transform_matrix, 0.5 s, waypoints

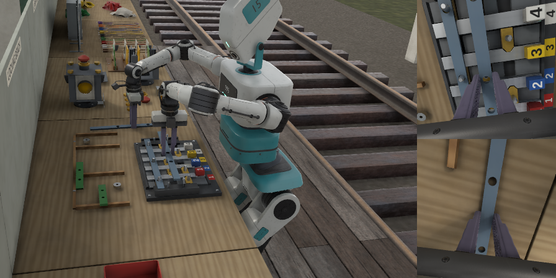R 456 -383 14, 0 1 -100, 2 -100 -1, 24. L 376 25 80, 0 0 -100, -100 3 0, 24. Base. Camera 729 1620 953, -27 -85 -44, -96 27 7
right matrix: 1.000 0.024 0.004 0.456 0.024 -1.000 0.006 -0.383 0.004 -0.005 -1.000 0.014; gripper: 0.024
left matrix: -0.030 -1.000 0.003 0.376 -1.000 0.030 0.002 0.025 -0.002 -0.003 -1.000 0.080; gripper: 0.024
base: 0.000 0.000 0.000

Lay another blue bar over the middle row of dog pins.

right matrix: 1.000 0.025 0.006 0.455 0.025 -1.000 -0.006 -0.383 0.006 0.006 -1.000 0.014; gripper: 0.000
left matrix: -0.029 -1.000 0.003 0.376 -1.000 0.029 0.005 0.027 -0.005 -0.003 -1.000 0.070; gripper: 0.000
base: 0.000 0.000 -0.001
